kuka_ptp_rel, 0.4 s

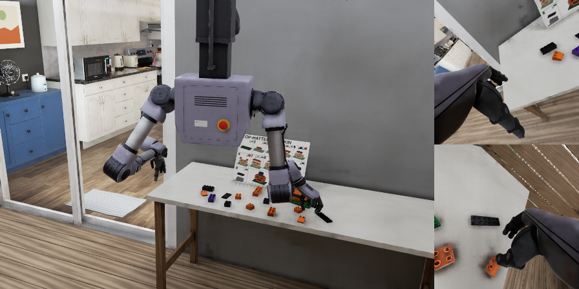R joints -19 10 105 -27 -93 102, 265 -433 67, 0 0 -100, -15 -99 0, 45, tips 15 17 124, 23 76 126, 5 77 125, -11 40 66, -27 38 59. L joints -31 28 129 12 -59 20, 329 345 146, 0 0 -100, -100 0 0, 96, tips 15 12 123, 26 -105 124, 5 -106 125, -16 -106 122, -40 -102 103. Torso joints 528. Base. Camera -1535 -287 929, 94 17 -30, 18 -98 2

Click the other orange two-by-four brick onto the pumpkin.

R: PTP_REL {A1 -0.25, A2 0.90, A3 0.20, A4 0.68, A5 -0.13, A6 0.24}
R: GRIP(44.7)
L: PTP_REL {A1 0.27, A2 -1.59, A3 0.14, A4 -0.35, A5 -0.58, A6 -1.15}
SET_base({forward 19.3, left 93.8, turn_left 0.16})
